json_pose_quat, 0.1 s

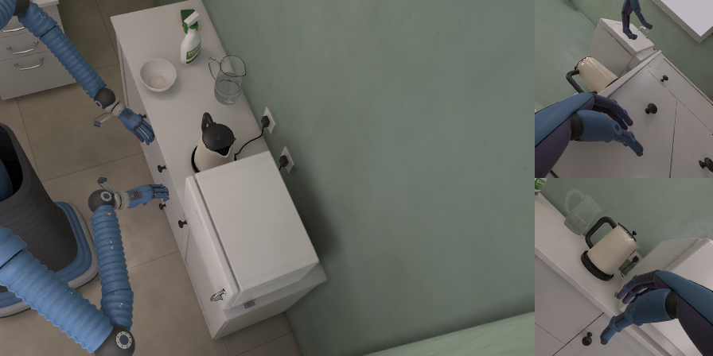R 538 -227 886, 41 -3 -91, 91 -7 41, 60, tips 14 4 143, 23 79 142, 6 79 142, -10 80 137. L 628 97 693, 32 -53 -79, -39 68 -62, 33, tips 15 -17 144, 23 -66 142, 6 -66 142, -12 -67 138. Camera 307 -900 2775, 32 28 -91, 88 -44 17
{"right": {"position": [0.538, -0.227, 0.886], "rotation": [0.151, 0.718, 0.664, 0.143], "gripper": 0.060, "thumb": [0.014, 0.004, 0.143], "index": [0.023, 0.079, 0.142], "middle": [0.006, 0.079, 0.142], "ring": [-0.010, 0.080, 0.137]}, "left": {"position": [0.628, 0.097, 0.693], "rotation": [0.089, -0.246, 0.912, -0.315], "gripper": 0.033, "thumb": [0.015, -0.017, 0.144], "index": [0.023, -0.066, 0.142], "middle": [0.006, -0.066, 0.142], "ring": [-0.012, -0.067, 0.138]}}

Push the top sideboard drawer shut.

{"right": {"position": [0.538, -0.228, 0.886], "rotation": [0.152, 0.718, 0.664, 0.143], "thumb": [0.015, 0.003, 0.143]}, "left": {"position": [0.603, 0.099, 0.710], "rotation": [0.085, -0.249, 0.912, -0.315], "gripper": 0.051, "thumb": [0.015, -0.007, 0.143], "index": [0.023, -0.076, 0.142], "middle": [0.006, -0.076, 0.142], "ring": [-0.017, -0.091, 0.138]}}
